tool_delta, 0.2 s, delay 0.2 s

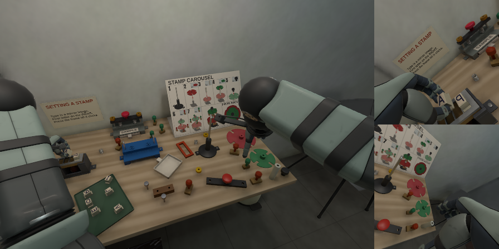R 188 374 370, 0 100 0, 55 0 83, 81, tips 13 -10 103, 18 89 104, 3 90 105, -11 90 102. L -482 531 478, 11 98 18, 37 12 -92, 16, tips 13 -24 104, 20 -54 106, 5 -51 105, -8 -36 49. Base. Camera 1474, 0 63 78, 100 0 0

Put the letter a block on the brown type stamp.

R499500500500500500500 L498505507507502482485t501491498i499509498m500501500r500500500 B500500500
